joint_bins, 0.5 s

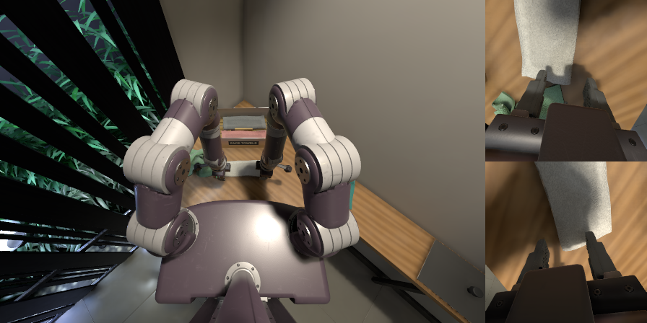R joints -17 41 35 110 0 -14 -69, 357 -98 858, 15 4 -99, 99 -7 14, 55. L joints -18 38 38 109 1 -14 -77, 352 96 858, 15 -4 -99, -99 7 -15, 55. Torso joints 802. Base. Head 0 63. Camera 6 0 1657, 45 0 -89, 0 -100 0

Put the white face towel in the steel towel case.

127 136 131 122 130 121 127 141 129 137 128 120 127 127 128 141 128 128 128 128 128 128
